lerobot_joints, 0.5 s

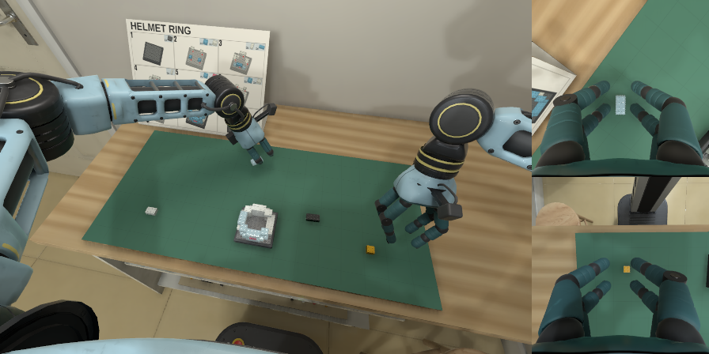R joints 89 56 -92 114 107 -99 -30, 353 -203 931, -37 1 -93, 1 100 1, 27, tips 19 -22 131, 19 21 131, -19 22 131, -19 -22 131. L joints 91 34 -109 82 -83 50 -97, 581 107 848, 22 -30 -93, -80 -60 0, 27, tips 19 22 131, 19 -21 131, -19 -22 131, -19 22 132. Torso joints 663. Base. Head 10 53. Camera 127 12 1354, 58 10 -80, 17 -98 0
{"right_j1.pos": 89.4, "right_j2.pos": 56.1, "right_j3.pos": -91.9, "right_j4.pos": 114.0, "right_j5.pos": 107.5, "right_j6.pos": -98.9, "right_j7.pos": -30.3, "right_grip.pos": 24, "right_thumb_x.pos": 18.6, "right_thumb_y.pos": -21.6, "right_thumb_z.pos": 131.1, "right_index_x.pos": 18.6, "right_index_y.pos": 21.5, "right_index_z.pos": 131.2, "right_middle_x.pos": -18.6, "right_middle_y.pos": 21.9, "right_middle_z.pos": 131.2, "right_ring_x.pos": -18.6, "right_ring_y.pos": -21.8, "right_ring_z.pos": 130.8, "left_j1.pos": 91.2, "left_j2.pos": 33.9, "left_j3.pos": -109.2, "left_j4.pos": 82.0, "left_j5.pos": -83.4, "left_j6.pos": 49.9, "left_j7.pos": -97.5, "left_grip.pos": 24, "left_thumb_x.pos": 18.6, "left_thumb_y.pos": 21.5, "left_thumb_z.pos": 130.7, "left_index_x.pos": 18.6, "left_index_y.pos": -21.4, "left_index_z.pos": 130.9, "left_middle_x.pos": -18.6, "left_middle_y.pos": -22.1, "left_middle_z.pos": 130.5, "left_ring_x.pos": -18.6, "left_ring_y.pos": 22.3, "left_ring_z.pos": 131.6, "t1.pos": 662.8, "forward.pos": 0.0, "left.pos": 0.0, "turn_left.pos": 0.0, "pan.pos": 10.0, "tilt.pos": 53.4}

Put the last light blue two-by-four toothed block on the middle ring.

{"right_j1.pos": 89.4, "right_j2.pos": 56.1, "right_j3.pos": -91.9, "right_j4.pos": 113.9, "right_j5.pos": 107.4, "right_j6.pos": -98.9, "right_j7.pos": -30.4, "right_grip.pos": 24, "right_thumb_x.pos": 18.6, "right_thumb_y.pos": -22.0, "right_thumb_z.pos": 131.3, "right_index_x.pos": 18.6, "right_index_y.pos": 21.6, "right_index_z.pos": 131.2, "right_middle_x.pos": -18.6, "right_middle_y.pos": 22.6, "right_middle_z.pos": 131.2, "right_ring_x.pos": -18.6, "right_ring_y.pos": -21.9, "right_ring_z.pos": 130.7, "left_j1.pos": 89.5, "left_j2.pos": 33.2, "left_j3.pos": -109.7, "left_j4.pos": 80.9, "left_j5.pos": -84.3, "left_j6.pos": 48.2, "left_j7.pos": -97.6, "left_grip.pos": 16, "left_thumb_x.pos": 18.6, "left_thumb_y.pos": 17.5, "left_thumb_z.pos": 130.7, "left_index_x.pos": 18.6, "left_index_y.pos": -17.4, "left_index_z.pos": 130.9, "left_middle_x.pos": -18.6, "left_middle_y.pos": -18.1, "left_middle_z.pos": 130.5, "left_ring_x.pos": -18.6, "left_ring_y.pos": 15.4, "left_ring_z.pos": 130.4, "t1.pos": 662.8, "forward.pos": -0.1, "left.pos": 0.0, "turn_left.pos": 0.0, "pan.pos": 10.1, "tilt.pos": 53.4}
